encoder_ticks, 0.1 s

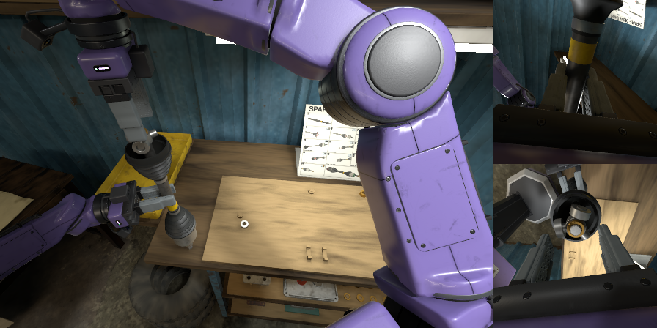R joints 139 2 66 59 97 126 -70, 487 9 500, 0 0 -100, 97 -23 0, 60. L joints 83 47 80 94 23 -61 -93, 492 10 290, -16 -99 1, 99 -16 0, 25. Torso joints 835. Base. Head -23 45. Camera 126 -32 713, 65 -28 -71, -40 -92 0
3635,2074,2799,2718,3154,3484,1250,60,2990,2579,2957,3117,2311,1352,984,25,835,0,0,2048,1782,2560

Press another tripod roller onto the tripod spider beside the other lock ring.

3627,2091,2810,2758,3156,3450,1279,60,2989,2580,2959,3119,2313,1353,984,15,835,0,0,2048,1783,2560
